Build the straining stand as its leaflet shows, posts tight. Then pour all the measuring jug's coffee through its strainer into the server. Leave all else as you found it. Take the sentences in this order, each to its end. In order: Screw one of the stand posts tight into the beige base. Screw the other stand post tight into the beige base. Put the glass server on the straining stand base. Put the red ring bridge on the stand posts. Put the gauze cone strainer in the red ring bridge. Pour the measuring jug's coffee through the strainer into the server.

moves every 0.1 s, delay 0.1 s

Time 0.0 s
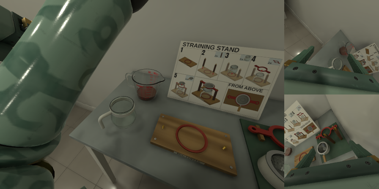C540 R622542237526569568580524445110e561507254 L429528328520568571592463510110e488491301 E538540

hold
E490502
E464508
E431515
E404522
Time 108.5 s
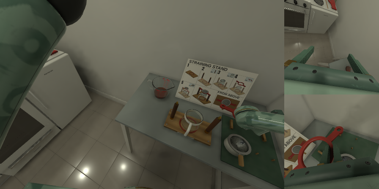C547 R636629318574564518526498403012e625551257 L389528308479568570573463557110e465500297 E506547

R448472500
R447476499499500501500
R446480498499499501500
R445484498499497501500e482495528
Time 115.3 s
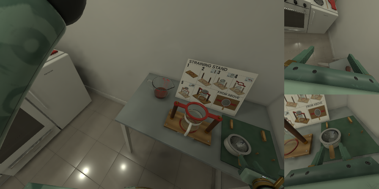C547 R616648283539553576589499455045e631556229 L389528308479568571573463557110e465500297 E506547

R502516510
R505515509
R504513507
R503512506
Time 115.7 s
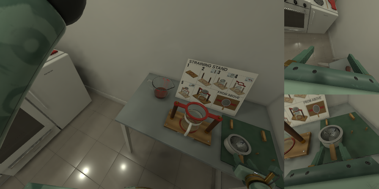C547 R616654287539554575589499455045e629561234 L389528308479568571573463557110e465500297 E506547

R503511505
R502506503
hold
hold
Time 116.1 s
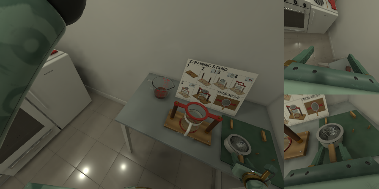C547 R617658289539554575589499455045e628564236 L389528308479568571573463557110e465500297 E506547

R499500500500500500460
R500500500500500500460
R500500500500500500472
hold
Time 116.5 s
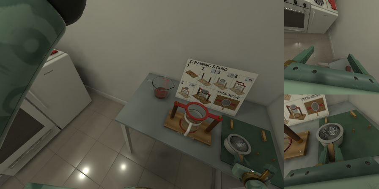C547 R617658289539554575589499455017e628564236 L389528308479568571573463557110e465500297 E506547

hold
hold
R500485499
R499471500
